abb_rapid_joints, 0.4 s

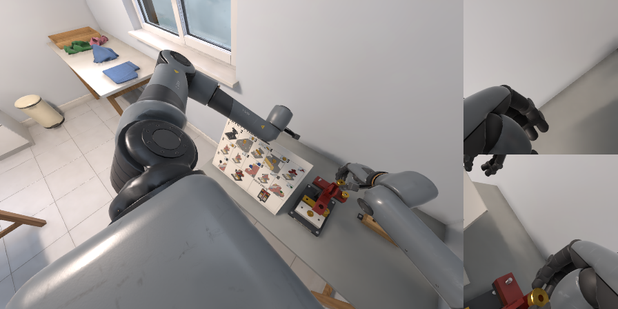R joints 47 45 -64 109 39 -56 39, 567 -19 1003, 0 0 -100, 80 60 0, 18, tips 17 31 122, 25 66 124, 6 65 123, -14 43 56. L joints 58 75 -89 111 31 -64 91, 576 321 975, -7 18 -98, -94 -34 1, 35, tips 16 -21 124, 26 -72 125, 6 -73 125, -13 -40 67. Torso joints 790. Base. Head 50 55. Camera 97 56 1534, 37 44 -82, 77 -64 0
T_ROB_R: MoveAbsJ [46.7,45.3,-63.8,108.7,39.3,-56.4,38.6], vmax, fine, tool0;
T_ROB_R: g_MoveTo 18.1;
T_ROB_R: Set_thumb [17.1,31.0,122.2];
T_ROB_R: Set_index [25.2,65.9,124.0];
T_ROB_R: Set_middle [5.6,65.2,123.5];
T_ROB_R: Set_ring [-13.6,43.1,56.1];
T_ROB_L: MoveAbsJ [58.3,74.9,-89.3,111.0,31.5,-63.7,90.8], vmax, fine, tool0;
T_ROB_L: g_MoveTo 34.5;
T_ROB_L: Set_thumb [16.5,-21.5,123.6];
T_ROB_L: Set_index [25.8,-72.4,124.6];
T_ROB_L: Set_middle [5.6,-72.6,124.7];
T_ROB_L: Set_ring [-13.1,-40.3,66.9];
Set_torso [790.1];
Set_base [0.0,0.0,0.0];
Set_head [50.3,55.0];

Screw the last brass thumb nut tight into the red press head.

T_ROB_R: MoveAbsJ [50.0,35.2,-67.7,95.8,41.9,-50.1,30.0], vmax, fine, tool0;
T_ROB_R: g_MoveTo 3.3;
T_ROB_R: Set_thumb [21.4,61.4,108.7];
T_ROB_R: Set_index [23.4,47.8,117.8];
T_ROB_R: Set_middle [5.6,50.5,117.2];
T_ROB_R: Set_ring [-13.4,43.2,56.1];
T_ROB_L: MoveAbsJ [58.4,75.0,-89.3,111.2,31.5,-63.9,90.9], vmax, fine, tool0;
T_ROB_L: g_MoveTo 34.4;
T_ROB_L: Set_thumb [16.6,-21.6,123.7];
T_ROB_L: Set_index [26.2,-72.3,124.6];
T_ROB_L: Set_middle [5.6,-72.9,125.0];
T_ROB_L: Set_ring [-13.1,-40.3,67.0];
